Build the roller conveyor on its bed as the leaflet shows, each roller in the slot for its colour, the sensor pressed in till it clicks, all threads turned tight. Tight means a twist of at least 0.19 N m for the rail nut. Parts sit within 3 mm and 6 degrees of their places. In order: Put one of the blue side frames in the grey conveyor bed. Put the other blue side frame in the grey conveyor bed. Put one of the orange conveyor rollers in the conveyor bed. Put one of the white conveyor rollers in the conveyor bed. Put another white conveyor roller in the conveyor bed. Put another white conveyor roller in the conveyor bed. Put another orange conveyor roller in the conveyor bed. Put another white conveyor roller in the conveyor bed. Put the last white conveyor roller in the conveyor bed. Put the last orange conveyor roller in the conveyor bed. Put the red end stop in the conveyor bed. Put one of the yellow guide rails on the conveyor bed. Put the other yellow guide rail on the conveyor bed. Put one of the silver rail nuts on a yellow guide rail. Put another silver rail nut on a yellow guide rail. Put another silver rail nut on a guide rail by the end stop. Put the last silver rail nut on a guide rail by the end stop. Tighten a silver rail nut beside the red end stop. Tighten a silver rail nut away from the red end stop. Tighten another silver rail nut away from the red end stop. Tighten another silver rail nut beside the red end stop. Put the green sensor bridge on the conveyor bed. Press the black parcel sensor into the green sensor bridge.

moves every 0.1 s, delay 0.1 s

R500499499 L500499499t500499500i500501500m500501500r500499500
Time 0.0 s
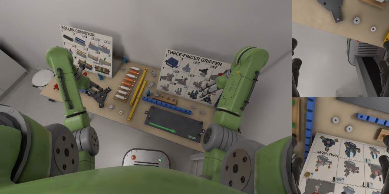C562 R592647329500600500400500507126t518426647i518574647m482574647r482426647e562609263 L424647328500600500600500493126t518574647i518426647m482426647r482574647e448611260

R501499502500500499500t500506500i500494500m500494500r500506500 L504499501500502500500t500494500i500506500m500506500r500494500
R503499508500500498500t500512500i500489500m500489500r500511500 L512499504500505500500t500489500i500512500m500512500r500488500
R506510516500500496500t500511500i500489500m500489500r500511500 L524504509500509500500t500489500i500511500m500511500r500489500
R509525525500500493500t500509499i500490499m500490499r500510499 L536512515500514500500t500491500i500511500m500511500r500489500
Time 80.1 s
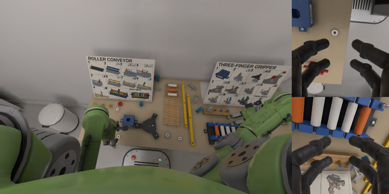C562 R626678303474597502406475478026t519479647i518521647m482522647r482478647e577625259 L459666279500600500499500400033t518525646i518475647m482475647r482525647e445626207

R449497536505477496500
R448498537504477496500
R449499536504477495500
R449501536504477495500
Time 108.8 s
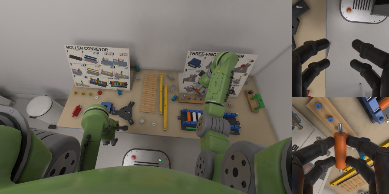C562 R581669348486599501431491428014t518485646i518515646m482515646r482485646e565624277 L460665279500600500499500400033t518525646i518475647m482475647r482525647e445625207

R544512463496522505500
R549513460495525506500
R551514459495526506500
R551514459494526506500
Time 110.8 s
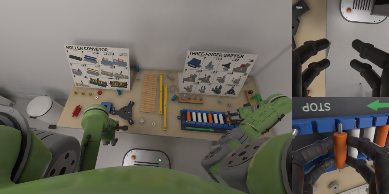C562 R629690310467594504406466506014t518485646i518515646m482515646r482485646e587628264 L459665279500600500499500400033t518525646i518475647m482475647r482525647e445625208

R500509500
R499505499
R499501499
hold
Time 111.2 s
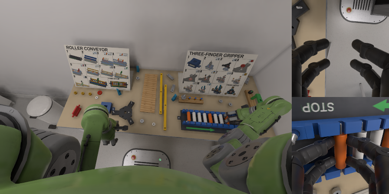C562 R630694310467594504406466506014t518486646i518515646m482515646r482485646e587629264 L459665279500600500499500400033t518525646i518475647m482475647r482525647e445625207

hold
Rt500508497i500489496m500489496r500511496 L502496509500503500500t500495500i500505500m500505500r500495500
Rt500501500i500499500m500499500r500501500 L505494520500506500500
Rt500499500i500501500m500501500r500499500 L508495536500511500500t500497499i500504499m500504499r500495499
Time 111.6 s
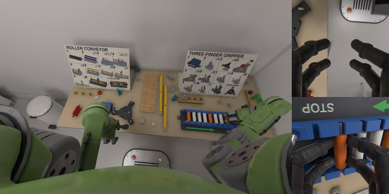C562 R630694310467594504406467506015t518485646i518516646m482515646r482485646e587629264 L460664282500600500496500400028t518522646i518477647m482477647r482523647e445625209

Rt500498500i500501500m500501500r500499500 L510498548500515500500t500490497i500516495m500516495r500484495
Rt500498499i500501499m500501499r500498499 L511501557500518500500t500497500i500505499m500505499r500495499e513504556
Rt500498500i500502500m500502500r500498500 L510503560501521499500t500493498i500510497m500510497r500490497
Rt500497500i500503500m500503500r500497500 L507505561501523499500t500505502i500493503m500493503r500508503
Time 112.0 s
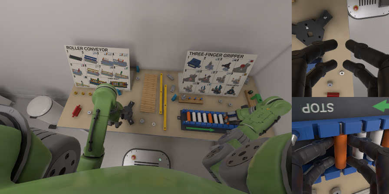C562 R630695310467594504406467506019t518482646i518518646m482517646r482482646e587630263 L464665302500600499474498403012t518515645i518487644m482487644r482512644e449627229

R499498499m500503500 L503506559501524500500
R499489499t500498500r500498500 L497506554502524500500
R498480499i500501500 L490506547502525499500
R493475501t500499500m500501500r500499500 L481507538502525499500r500501500
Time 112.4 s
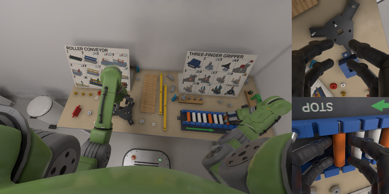C562 R629694309467594504406467506025t518480646i518521647m482520646r482480646e586629263 L465667323500600498447498415021t518519647i518482647m482482647r482519647e453630253

R486475504500498499500 L474507530501524500500i500499500
R470478508499496498500 L467507521501524500500
R454481513499494498500 L459507514501525500500
R442485517499493497500 L450508507501526500500
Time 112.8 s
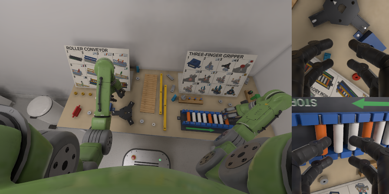C562 R621683312469595503405469503026t518479646i518521647m482521646r482479646e581628262 L454671338500600499418500443023t518519647i518481647m482481647r482520647e453634265

R436488519499492497500 L443508500501526500500
R434490519499492497500e468500494 L440507494501524500500
R435492520499491496500e472496495 L439507489501523501500
R435492520499490496500e476497497 L439506485501521501500
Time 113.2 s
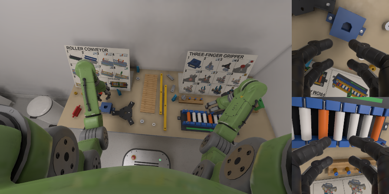C562 R596678319475597498403475492026t518479646i518521647m482521646r482479646e568630259 L431674338501600499403501476023t518520647i518480647m482481647r482520647e448637268

R435492520500490496500 L439506483500520501500
R436491518500489496500 L439506482500519501500
R438491515501487495500 L440507481500519501500
R446491507501486495500 L443508480500517501500
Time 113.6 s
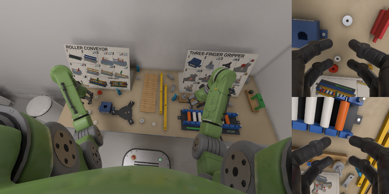C562 R569673327483598494404483477026t518479646i518521647m482521646r482479646e558628258 L406675331501600500400501504023t518520647i518480647m482481647r482520647e441639268

R455491495502486495500 L449509481500515501500
R467490480502487496500 L461510484501511502500
R477491466502487497500e492491464 L474509488501507502500
R486492451502488497500 L488505493500504501500
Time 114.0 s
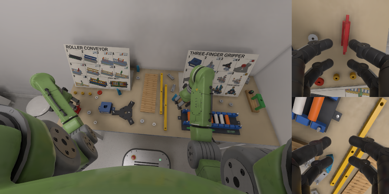C562 R553669323493600495409491459026t518479646i518521647m482521646r482479646e553627253 L387680324501600500403501524023t518520647i518480647m482481647r482520647e434640268

R491492440502488497500
R495493434502489498500 L502500499500500501500
R498494433501490498500
R500496435501492498500 L501499500
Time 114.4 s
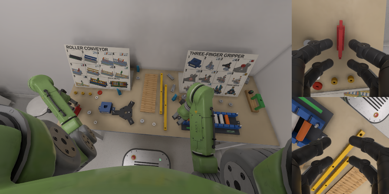C562 R549666299497600499417497444026t518479646i518521647m482521646r482479646e552624229 L385681324501600500403501526023t518520647i518480647m482481647r482520647e433641269

R501496439501493498500
R501497450500494499500
R502498463499496500500
R502500480499498500500
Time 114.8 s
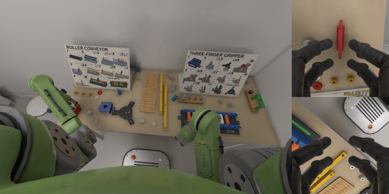C562 R549665278500600501423501437026t518479646i518521647m482521646r482479646e554621204 L385681324500600500403500526023t518520647i518480647m482481647r482520647e433641269

R501501493
hold
hold
Re500511504 Le503489496
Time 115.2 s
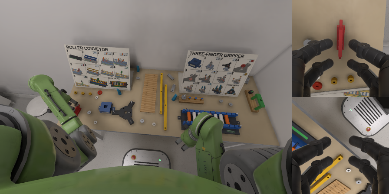C562 R549664273500600500424500435026t518479646i518521647m482521646r482479646e554622199 L385681324500600500403500526023t518520647i518480647m482481647r482520647e433641269

hold
L501499499
L502498499
hold
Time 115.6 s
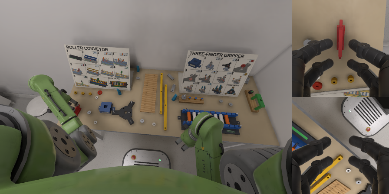C562 R549665273500600500424500435026t518479646i518521647m482521646r482479646e554624200 L385681324500600500403500526023t518520647i518480647m482481647r482520647e433641269

hold
hold
L500512500
L499524500
L500527499
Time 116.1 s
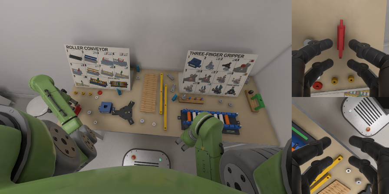C562 R549665273500600500424500435026t518479646i518521647m482521646r482479646e554624200 L385683324500600500403500526023t518520647i518480647m482481647r482520647e433641268

L500523499
L501513499501500501500
L501504499
hold
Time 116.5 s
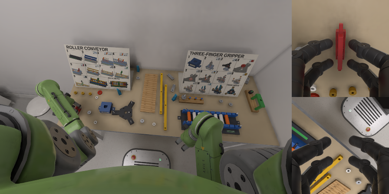C562 R550665273500600500424500435026t518479646i518521647m482521646r482479646e554624200 L385692324500600500403500526023t518520647i518480647m482481647r482520647e435642267

hold
Lt500494500i500506500m500506500r500495500
hold
Lt500494500i500506500m500506500r500495500
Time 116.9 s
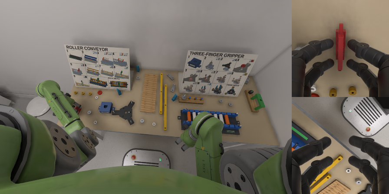C562 R549665273500600500424500435026t518479646i518521647m482521646r482479646e554624200 L385692324500600500403500526017t518516647i518483647m482484647r482517647e435642267

Lt500494500i500506500m500506500r500494500
Lt500495500i500506500m500506500r500494500
Lt500494500i500506500m500506500r500494500
Lt500498499i500502499m500502499r500498499
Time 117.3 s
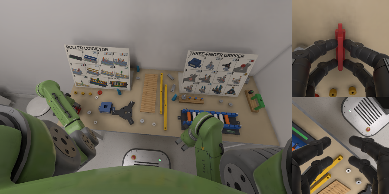C562 R549665273500600500424500435026t518479646i518521647m482521646r482479646e554624200 L385692324500600500403500526005t518510647i518489648m482490648r482512647e435642267

Lt500493496i500511494m500511494r500490495
Lt500487493i500520489m500520489r500481490
Lt500482491i500526486m500525486r500475487
L500494499i500525487m500524487
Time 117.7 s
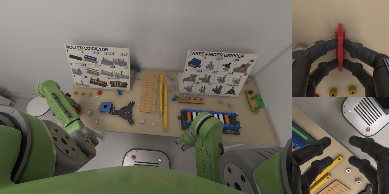C562 R550665273500600500424500435026t518479646i518521647m482521646r482479646e554624200 L385692324500600500403500526002t518509646i518490646m482491646r482510646e435642267

L501485499
L503476500r500477488
L508472502
L519470506500499500500
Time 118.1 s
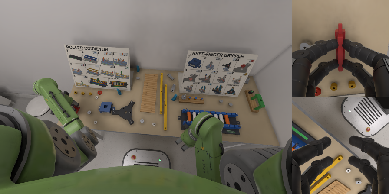C562 R550665273500600500424500435026t518479646i518521647m482521646r482479646e554624200 L386686324500600501403499526002t518509646i518491646m482491646r482510646e435642267

L532471510
L545473513499498499500
L554476515499497499500
L560478516
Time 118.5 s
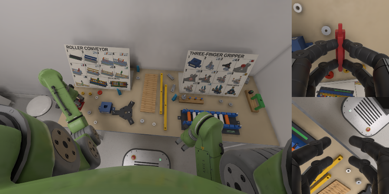C562 R550665273500600500424500435026t518479646i518521647m482521646r482479646e554624200 L400674329499600500403499523002t518509646i518491646m482492646r482510646e438640268

L562480515500497499500
L563483513500497499500
L564485512500497499500
L563486511500497499500
